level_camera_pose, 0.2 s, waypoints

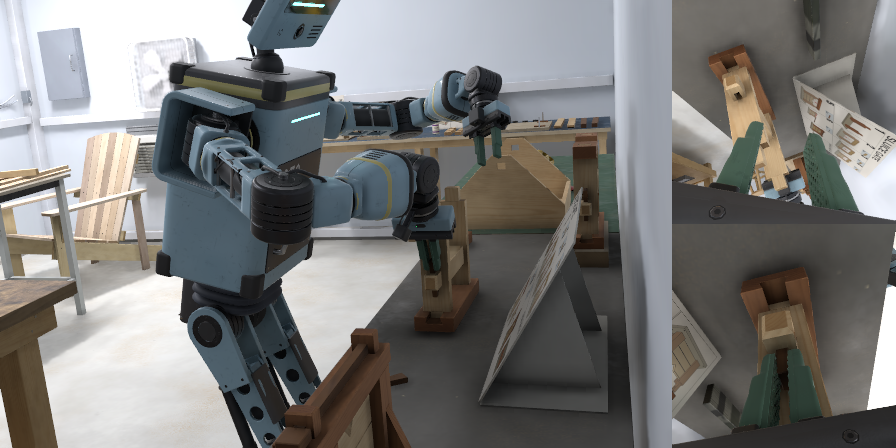R 149 417 1460, 13 93 35, -94 0 35, 9. L 333 267 1789, -8 78 -62, 67 -42 -62, 36. Base. Camera 561, -2 22 98, 100 9 0
R537604615513593535406500535009 L583567697492578438567458438036 B500500500

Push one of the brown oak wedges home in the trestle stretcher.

R537606615513593535406500535000
